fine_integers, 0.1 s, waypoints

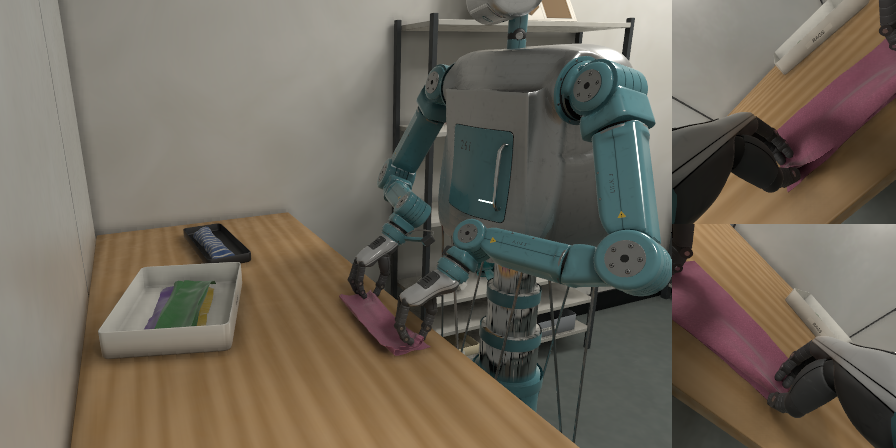R 334 -113 21, 7 -1 -100, 100 -3 7, 18, tips 15 30 124, 21 64 125, 4 63 125. L 344 114 22, 7 0 -100, -100 3 -7, 16, tips 15 -31 125, 21 -62 125, 4 -62 125. Base. Camera 832 919 532, -36 -89 -29, -93 38 -2
33375,-11331,2089,22189,21470,707,1836,1498,3008,12439,2132,6353,12514,386,6335,12511,34395,11421,2177,-21523,22166,-782,1606,1528,-3117,12453,2102,-6225,12539,394,-6221,12528,0,0,0

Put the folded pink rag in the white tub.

33381,-11334,1989,22187,21465,710,1662,1498,3311,12439,2130,6363,12513,382,6342,12496,34378,11421,2164,-21494,22133,-811,1488,1438,-3153,12463,2102,-6125,12539,394,-6122,12528,2,9,1
